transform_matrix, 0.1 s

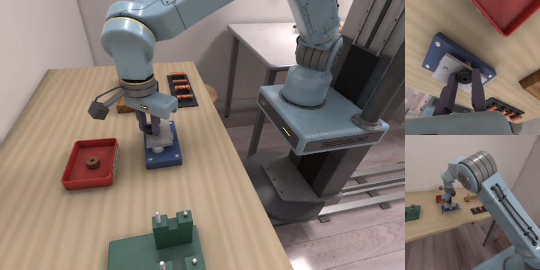R 627 218 62, 0 0 -100, 76 -65 0, 24. Base. Camera 609 643 384, -20 -74 -64, -97 23 4
matrix: 0.655 0.756 -0.004 0.627 0.756 -0.655 0.002 0.218 -0.001 -0.004 -1.000 0.062; gripper: 0.024
base: 0.000 0.000 0.000

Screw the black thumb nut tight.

matrix: 0.687 0.726 -0.004 0.626 0.726 -0.687 0.003 0.217 0.000 -0.004 -1.000 0.063; gripper: 0.013
